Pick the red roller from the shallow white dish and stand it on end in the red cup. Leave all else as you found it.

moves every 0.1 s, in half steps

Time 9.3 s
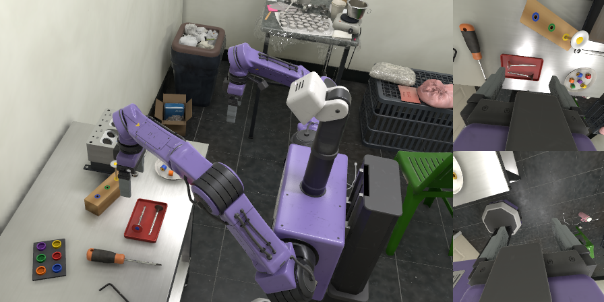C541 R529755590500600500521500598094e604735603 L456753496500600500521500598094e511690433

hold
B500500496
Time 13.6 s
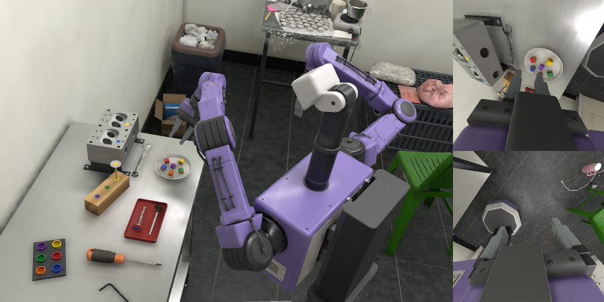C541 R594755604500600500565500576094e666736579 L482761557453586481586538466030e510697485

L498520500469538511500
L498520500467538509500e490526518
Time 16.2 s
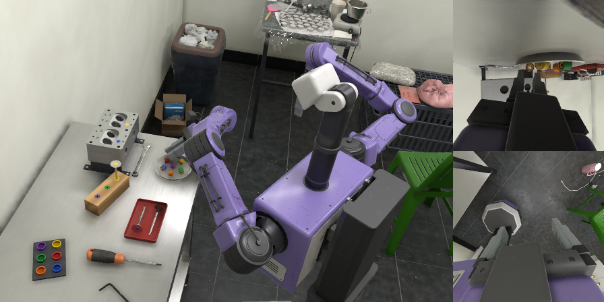C541 R594755603500600500565500576094e666736579 L475778554421552468526481405021e504717495

L489518494
L493512495
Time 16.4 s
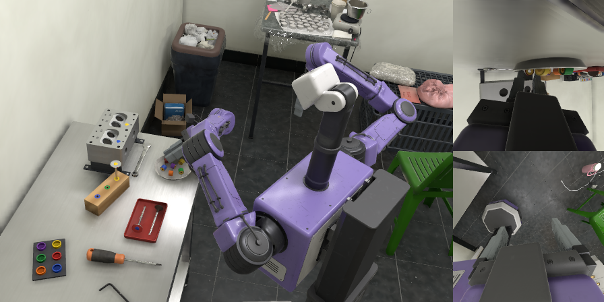C541 R594755603500600500565500576094e666736579 L475779553421552468526481405021e503718495

hold
hold
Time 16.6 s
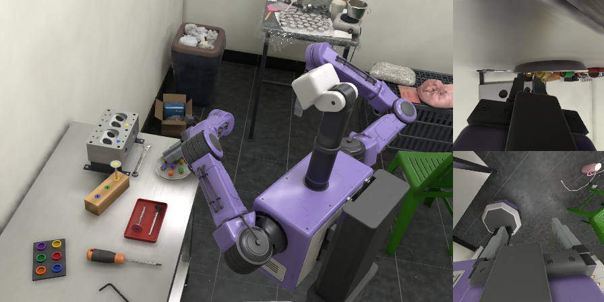C541 R594755603500600500565500576094e666736579 L474780553421553468526481405021e503718495

hold
L500500500500500500492
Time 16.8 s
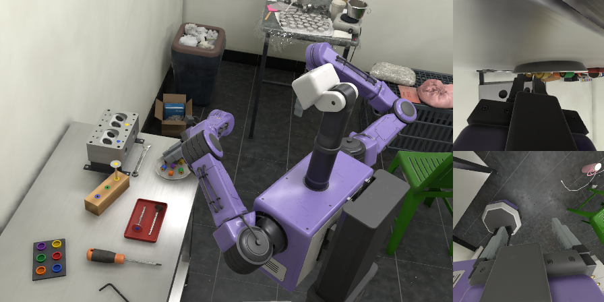C541 R594755603500600500565500576094e666736579 L474780553421552468526481405021e503718495

hold
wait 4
L500492500
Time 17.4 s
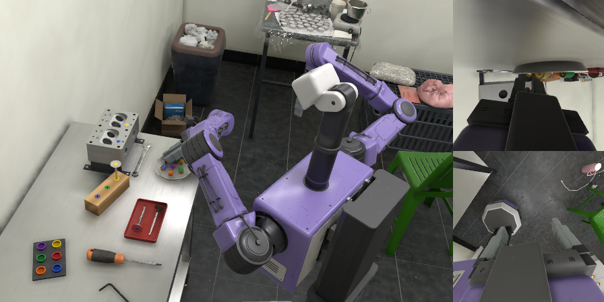C541 R594755603500600500565500576094e666736579 L474780553421552468526481405017e503718495

L500484500
L500472500e497488494
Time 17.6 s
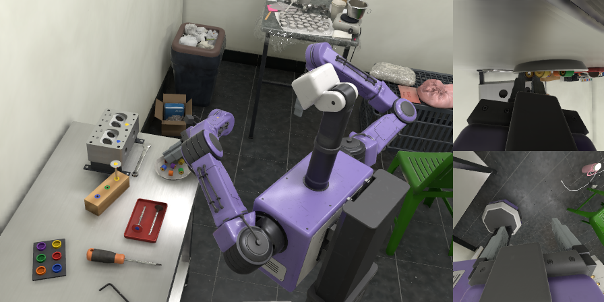C541 R594755603500600500565500576094e666736579 L474780553421552468526481405017e503718495

L497462496502498500500e494480489
L489450481510496499500e482462472
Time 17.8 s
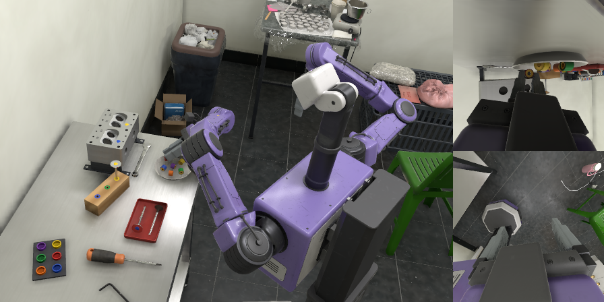C541 R594755604500600500565500576094e666735579 L474777553421553468526482405017e502716494

L479438465520492497500e468440450
L466424444529488494500e453422424
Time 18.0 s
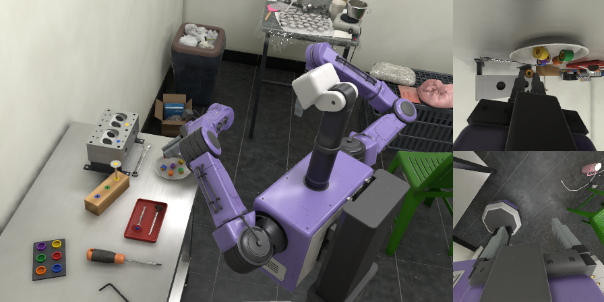C541 R594755604500600500565500576094e666736579 L473774552422554469527484405017e500712491

L455416428535482493500e445416403
L450412418539480490500e441420387
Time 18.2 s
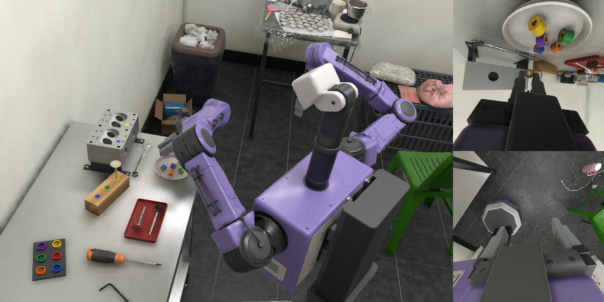C541 R594755604500600500565500576094e666735579 L470766546424559472531494405017e496705484

L445416411539478490500e444430377
L444420409541478488500e446442368
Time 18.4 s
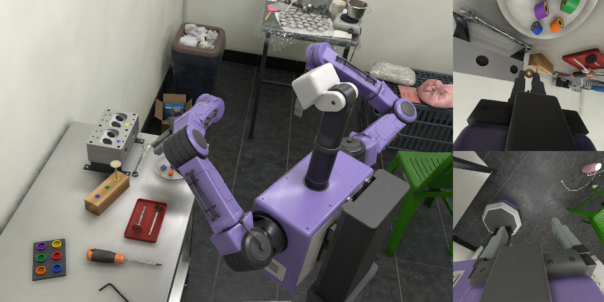C541 R594755603500600500565500576094e666735579 L466760541426562474535502406017e491699474

L442426405541476488500e452456364
L439430402541474488500e455470361
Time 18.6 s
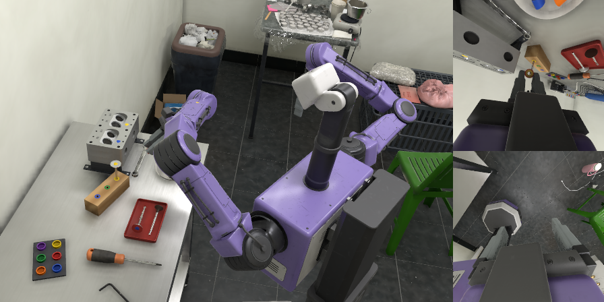C541 R594755604500600500565500576094e666735579 L461752531431569478542514410017e487695463

L439438400538474486500e462484362
L439446400536472485500e466496363
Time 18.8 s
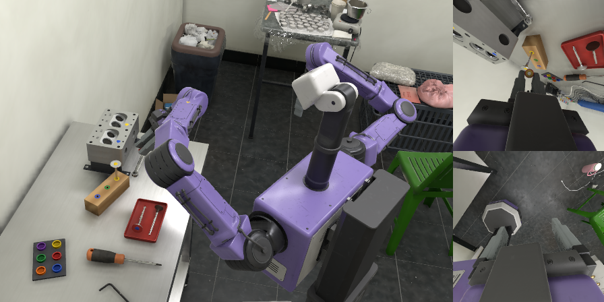C541 R594755603500600500565500576094e666736579 L456747523434573482549522416017e483693451

L439454398536472485500e470508367
L437462398536470485500e475518370
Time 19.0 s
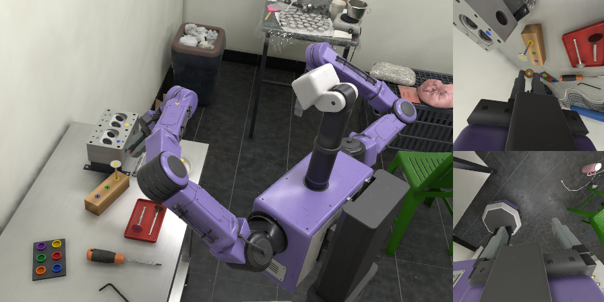C541 R594755603500600500565500576094e666736579 L452744517438577484554527420017e481693440

L436468396536470485500e478528374
L437476398534470483500e483538381
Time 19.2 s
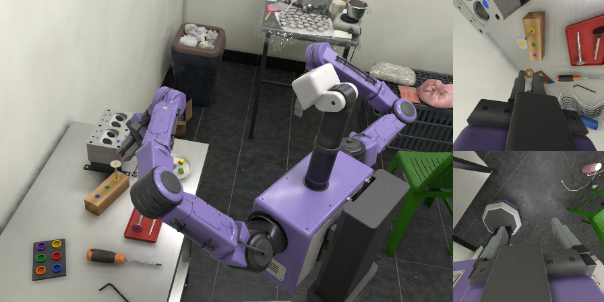C541 R594755603500600500565500576094e666736579 L446740507444582488563534430017e479695429

L439484398532470483500e488544389
L439494400532468481500e491550398
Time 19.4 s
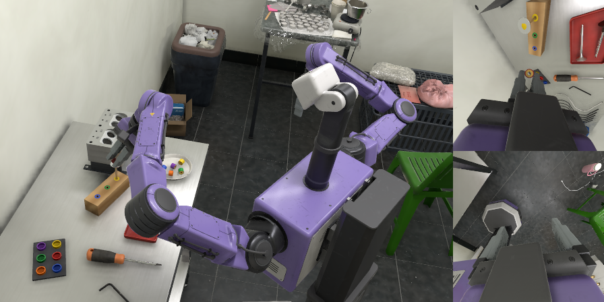C541 R594755603500600500565500576094e666735579 L441738499448585492570537439017e477699420

L439500402530468482500e494556406
L442508405529468480500
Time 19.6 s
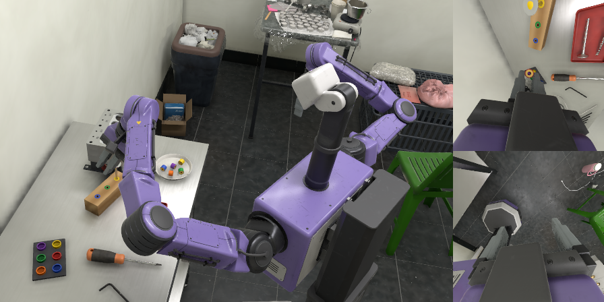C541 R594755603500600500565500576094e666735579 L436738490454588496577538449017e477703412

L442516405527466480500
L444526409527466480500
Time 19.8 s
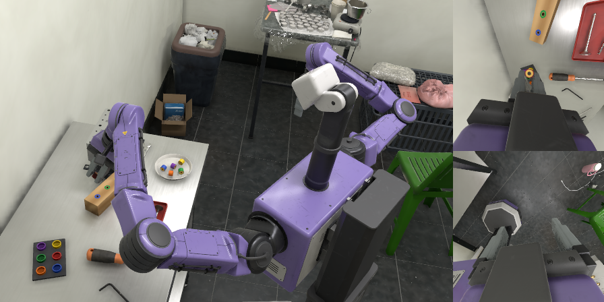C541 R594755603500600500565500576094e666736579 L431739483459591499584537460017e477708405

L447534411527466478500
L449544414525466478500
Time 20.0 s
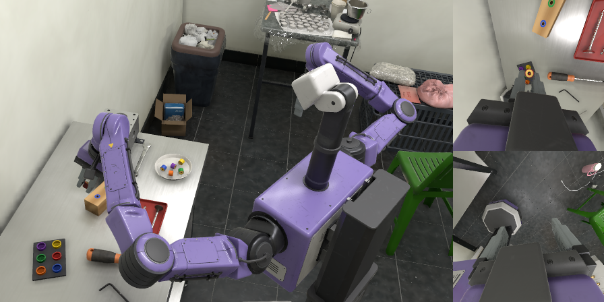C541 R594755603500600500565500576094e666736579 L428741477463593502588535468017e477713399

L450552418525466476500
L453560424523464476500
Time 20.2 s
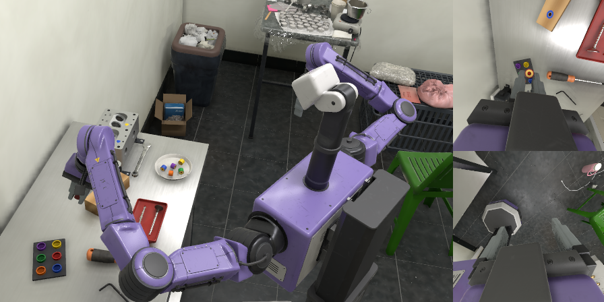C541 R594755603500600500565500576094e666736579 L422745468471595507594530482017e477719395

L457570427521464475500
L460580431519464475500
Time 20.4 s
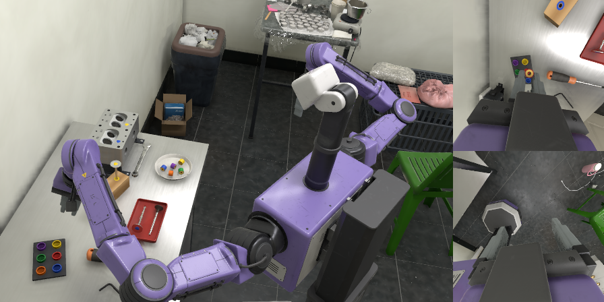C541 R594755603500600500565500576094e666736579 L419751463476597510597524494017e478724392

L464590434519466475500
L467598442518464473500
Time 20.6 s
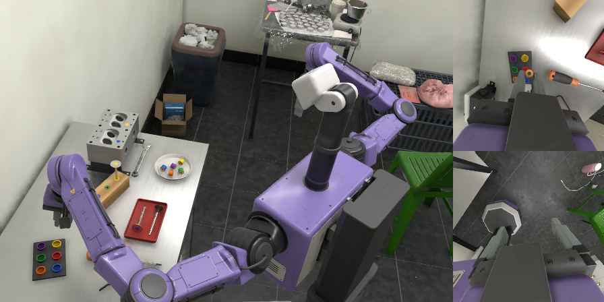C541 R594755603500600500565500576094e666736579 L416756458481597513598519502017e478728389

L470604448516466473500
L478594461513470478500
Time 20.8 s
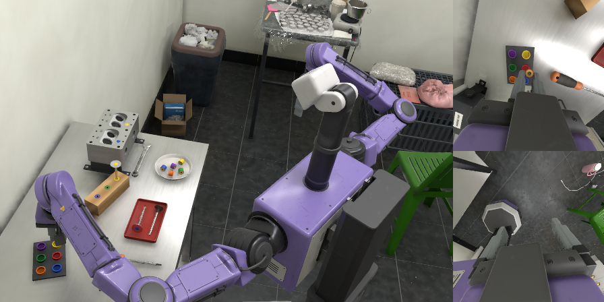C541 R594755603500600500565500576094e666736579 L413766453489598517598509515017e479732388

L484574472510478482500
L492544485
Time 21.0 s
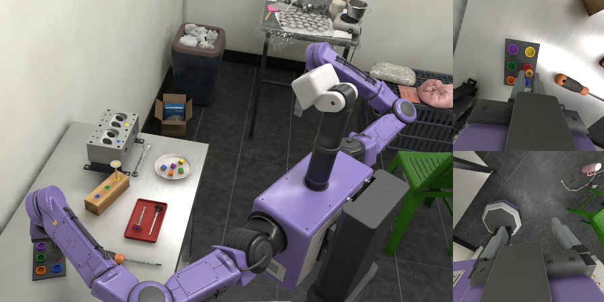C541 R594755603500600500565500576094e666736579 L411773450493598520597502523017e479735387

L497520492
hold
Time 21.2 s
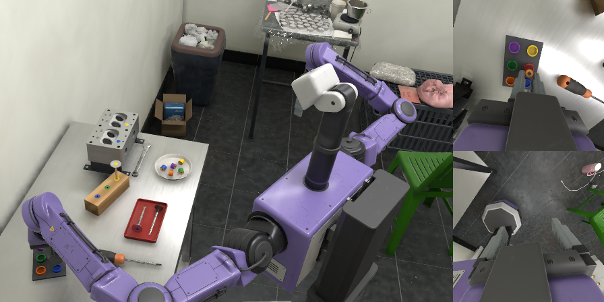C541 R594755603500600500565500576094e666736579 L411776449495598521597500525017e479736387

L500502500500498500500
L500500500
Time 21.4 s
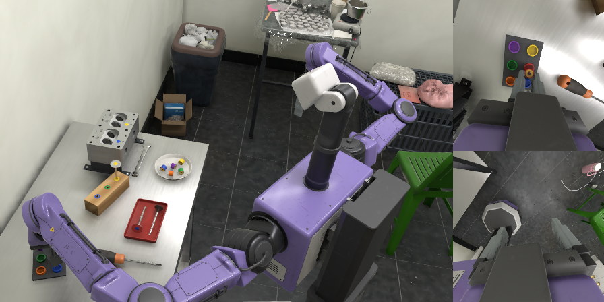C541 R594755603500600500565500576094e666736579 L411776449495598521597500525017e479736387

hold
hold
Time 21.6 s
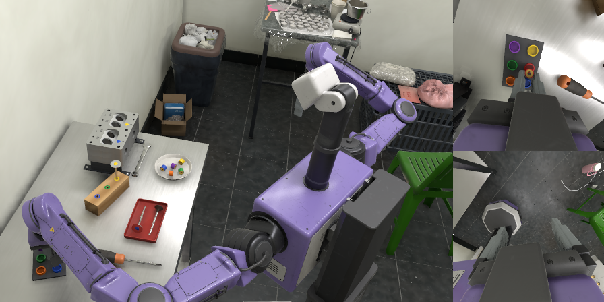C541 R594755603500600500565500576094e666736579 L411776449494598521597500526017e479736387

L500502500
L500506502
L501510504
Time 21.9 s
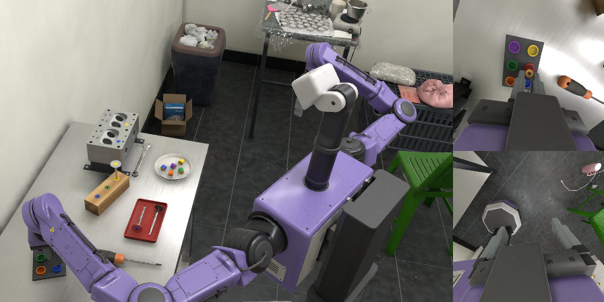C541 R594755603500600500565500576094e666736579 L411776449494598521597500526017e479736387

L501514504500502500500
L501514504
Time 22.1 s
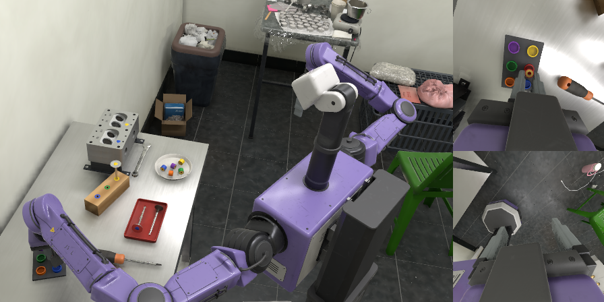C541 R594755603500600500565500576094e666736579 L411777449495598520597500526017e479736387

L501514504
L499512504
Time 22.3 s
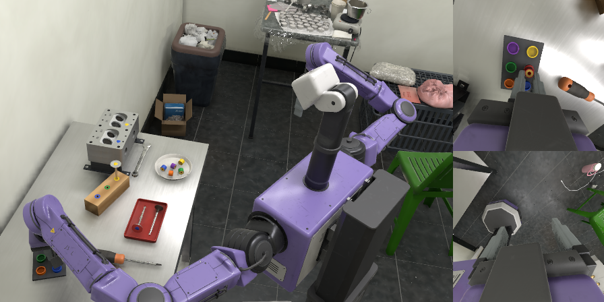C541 R594755603500600500565500576094e666736579 L411779449495598521597500525017e479736387

L499512504
L499510504
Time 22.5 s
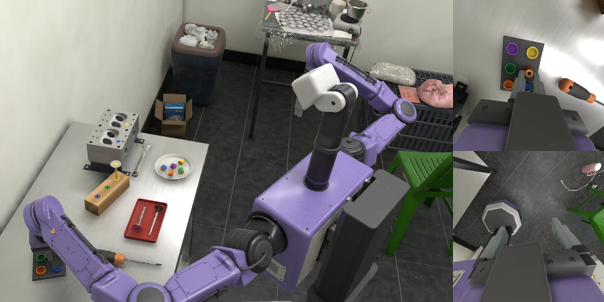C541 R594755603500600500565500576094e666736579 L411780450495598521597500525017e479736387

hold
L500506502502500502500
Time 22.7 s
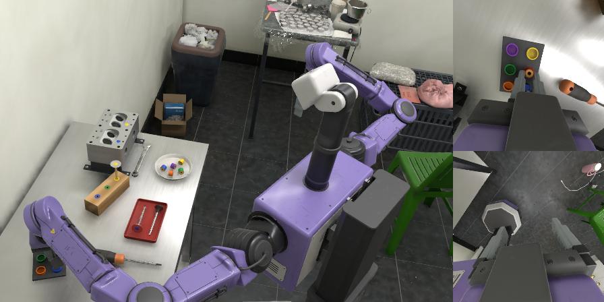C541 R594755603500600500565500576094e666736579 L411780450495598521597500525017e479736387

L500504500508500503500
L500506500515500504500
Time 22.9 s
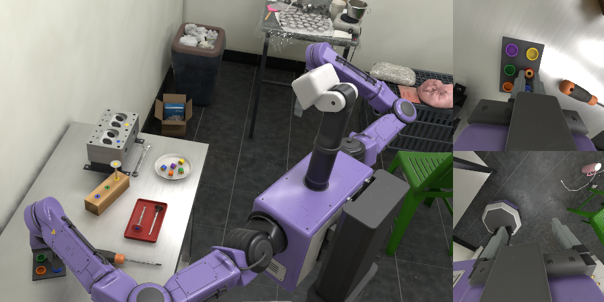C541 R594755603500600500565500576094e666736579 L411781450494597522597500525017e479737387

L500504500519500505500
L500506500519500505500
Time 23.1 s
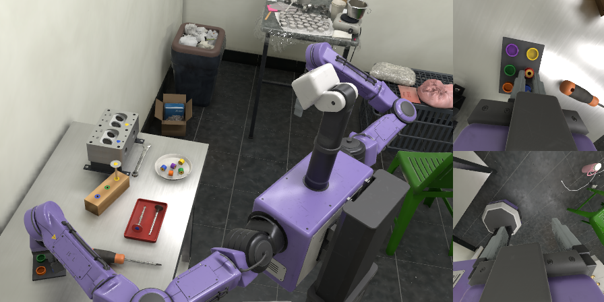C541 R594755603500600500565500576094e666736579 L411781450493596527597500525017e481739385

L500504500515500504500
hold
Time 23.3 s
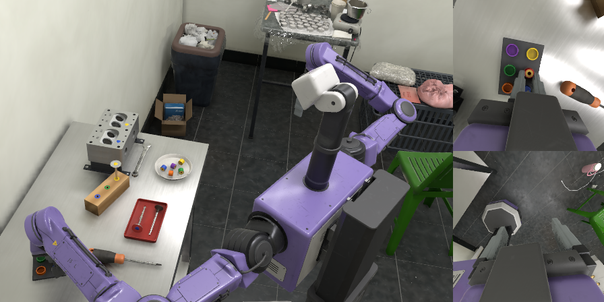C541 R594755603500600500565500576094e666736579 L411782450491595531597501525017e482742383

L500502500504500501500
L500500500502500500500
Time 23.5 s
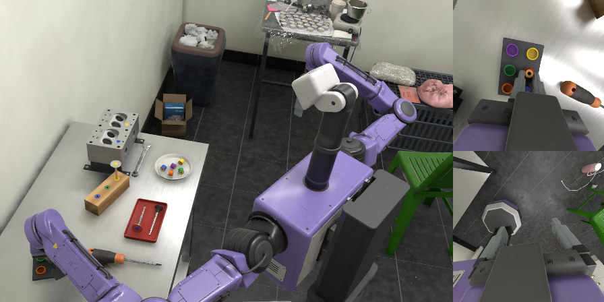C541 R594755603500600500565500576094e666736579 L411782450491594533597500525017e482743383

hold
hold
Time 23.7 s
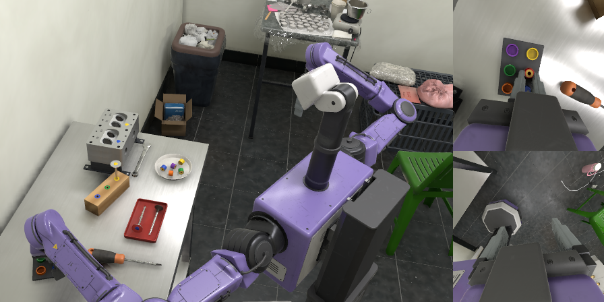C541 R594755603500600500565500576094e666736579 L411782450491594533597500525017e482743383

L500500500500500500512
hold
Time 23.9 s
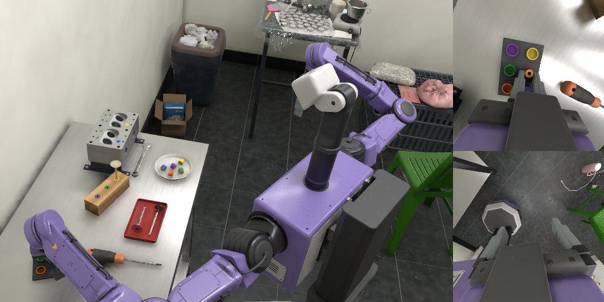C541 R594755603500600500565500576094e666736579 L411782450491594533597500525029e482743383

hold
L500496500
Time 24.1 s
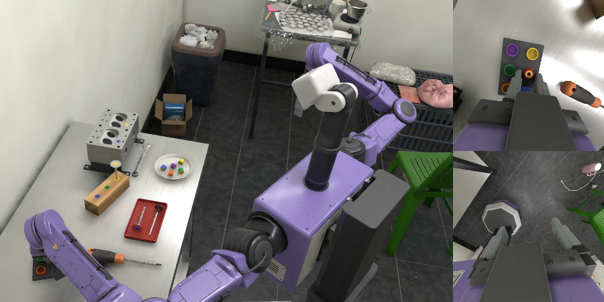C541 R594755603500600500565500576094e666736579 L411782450491594533597500525029e482743383

L502486500
L500460500
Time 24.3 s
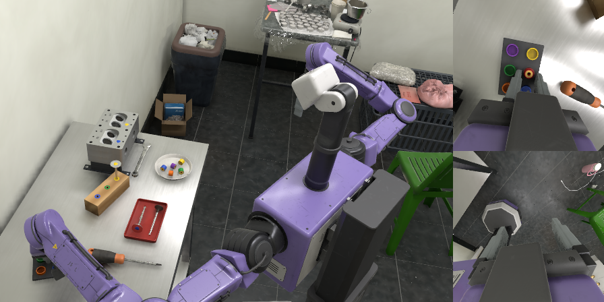C541 R594755603500600500565500576094e666736579 L411781450491594533597500525029e482743383

L500430500500500500540
L500404500500500500540
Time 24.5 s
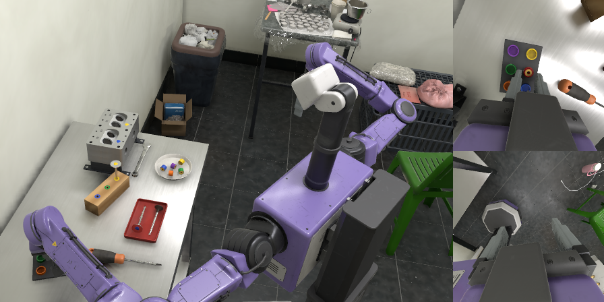C541 R594755603500600500565500576094e666736579 L411777450491594533597500525029e482742383

L500394500500500500540
L502416500500500500540
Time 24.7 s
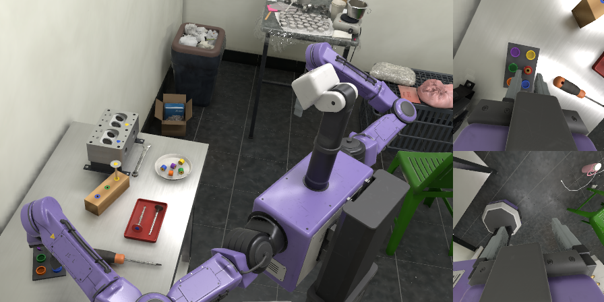C541 R594755603500600500565500576094e666736579 L411768450491594533597500525029e481739384

L500448500500500500540
L500480500500500500540
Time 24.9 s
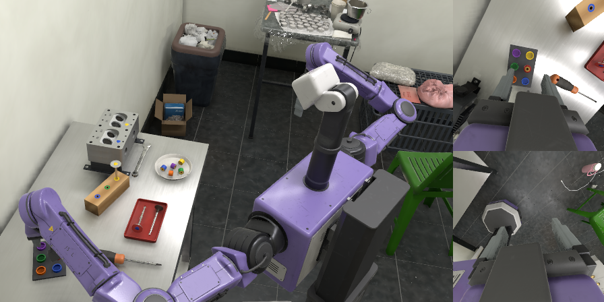C541 R594755603500600500565500576094e666736579 L411763450491594533597501525069e481737385

L500496500500500500524
L500500500
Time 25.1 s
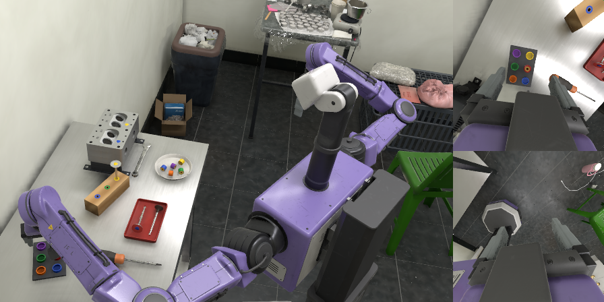C541 R594755603500600500565500576094e666736579 L411762450491594534597500525093e481736385

hold
hold
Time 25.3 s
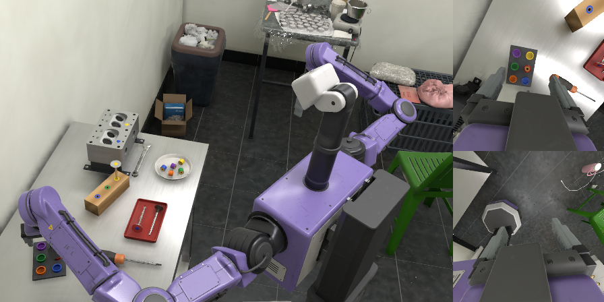C541 R594755603500600500565500576094e666736579 L411762450491594533597501525093e481737385

hold
hold
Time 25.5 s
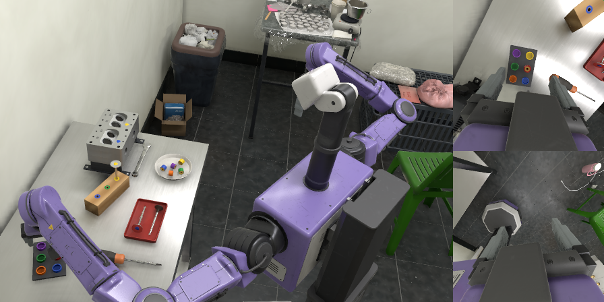C541 R594755603500600500565500576094e666736579 L411762450491594533597501525093e481737385

hold
hold
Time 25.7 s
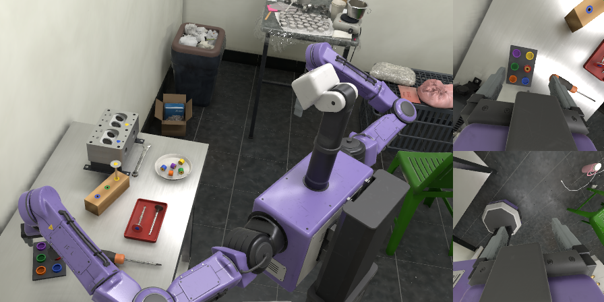C541 R594755603500600500565500576094e666736579 L411762450491594533597501525093e481737385

hold
hold
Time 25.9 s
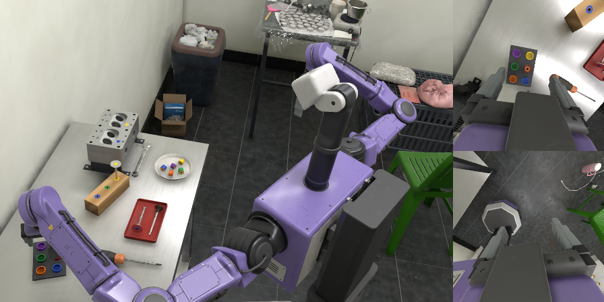C541 R594755603500600500565500576094e666736579 L411762450491594533597501525093e481737385

done
